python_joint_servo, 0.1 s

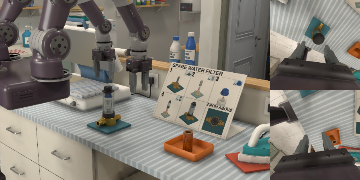R joints -1 17 41 87 0 35 96, 446 -179 247, 0 1 -100, 100 -8 0, 46. L joints -15 28 27 88 0 36 -140, 463 78 249, 1 0 -100, 41 -91 0, 65. Torso joints 923. Base. Camera -488 -1241 641, 63 73 -27, 76 -65 0
right.servo_j([-0.024, 0.292, 0.723, 1.512, 0.009, 0.612, 1.667])
right.gripper.move(0.046)
left.servo_j([-0.269, 0.483, 0.478, 1.537, -0.003, 0.636, -2.446])
left.gripper.move(0.065)
torso.move(0.923)
base.move(0.000, 0.000, 0.000)

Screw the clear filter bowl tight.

right.servo_j([-0.024, 0.292, 0.723, 1.512, 0.008, 0.611, 1.668])
left.servo_j([-0.222, 0.352, 0.515, 1.672, -0.004, 0.598, -2.492])
left.gripper.move(0.068)
